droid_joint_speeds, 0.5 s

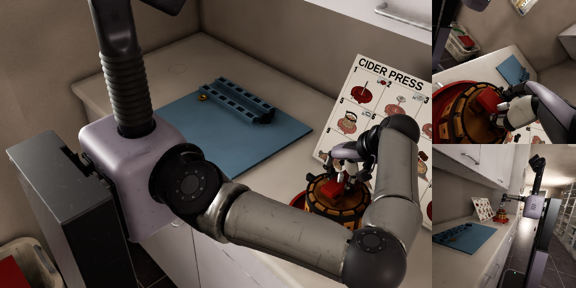R joints 118 79 64 113 -52 -70 -62, 395 -198 166, 0 1 -100, 1 100 1, 26, tips 13 20 104, 20 58 105, 5 58 105, -9 36 47. Torso joints 846. Base. Camera -233 -623 868, 46 63 -63, 77 -63 -7

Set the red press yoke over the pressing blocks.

[0.00, 0.00, 0.00, 0.00, 0.00, 0.00, -0.01, 0.56, -0.001, -0.034, 0.005, 0.002, 0.024, 0.003, 0.001, 0.023, 0.004, 0.000, -0.001, 0.002, 0.000, 0.000, 0.000, 0.000]
